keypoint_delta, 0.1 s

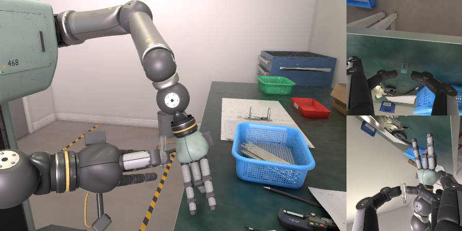R -14 216 391, 89 12 45, -43 56 71, 6, tips 0 -14 129, 23 77 145, 0 9 130, -23 80 145. L 88 358 517, 38 92 -14, 21 7 98, 26, tips 0 23 129, 23 -96 135, 0 -21 131, -23 -102 129. Camera 387, 0 32 95, 100 -1 0

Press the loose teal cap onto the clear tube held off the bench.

R500500500498503504503497496t500517489i500500500m500474479r500500500 L507512497501501504499500495t500501500i500496496m500500500r500500500
